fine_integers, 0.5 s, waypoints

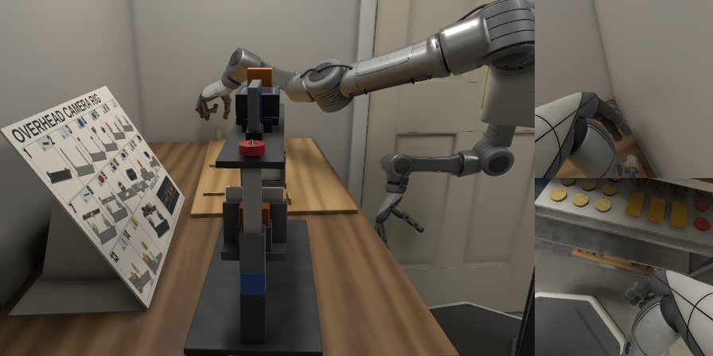R 300 -21 556, -62 1 -78, 73 36 -58, 104, tips 9 -10 133, 25 112 135, 7 113 135, -11 113 131. L 930 108 904, 22 -38 -90, -86 -51 0, 45, tips 14 -20 134, 26 -82 136, 7 -82 136, -11 -44 71. Base. Camera 7 1220 1177, 51 -79 -33, -84 -54 0
29969,-2113,55561,-14367,-20901,4880,10370,875,-1003,13305,2487,11228,13491,650,11270,13533,-1136,11312,13133,92957,10841,90405,24864,-14159,5651,4527,1357,-2018,13425,2554,-8161,13555,724,-8168,13553,-1079,-4353,7119,0,0,0

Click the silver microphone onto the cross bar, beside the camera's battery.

29967,-2085,55566,-14375,-20899,4894,10370,876,-993,13308,2491,11221,13493,655,11266,13535,-1140,11305,13136,93286,10461,89437,24971,-14016,5743,4517,1386,-2001,13428,2552,-8163,13553,723,-8170,13550,-1077,-4352,7127,2,5,-3
